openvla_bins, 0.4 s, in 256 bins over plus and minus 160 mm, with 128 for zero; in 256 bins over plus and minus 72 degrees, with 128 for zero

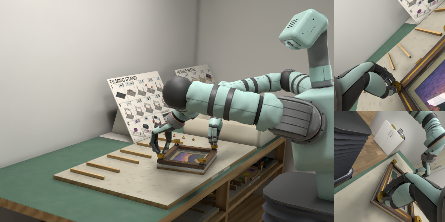R 183 117 1818, -3 98 22, -47 17 -86, 9, tips 13 29 105, 20 50 106, 5 50 105. L -20 140 1673, -3 98 21, 95 10 -31, 8, tips 13 -29 104, 20 -50 105, 5 -50 105. Base. Camera 560, 4 -98 -20

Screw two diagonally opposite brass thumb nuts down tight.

128 127 128 128 102 123 27 128 128 128 128 128 128 128 128 128 128 127 128 128 102 123 26 128 128 128 128 128 128 128 128 128 128 128 128
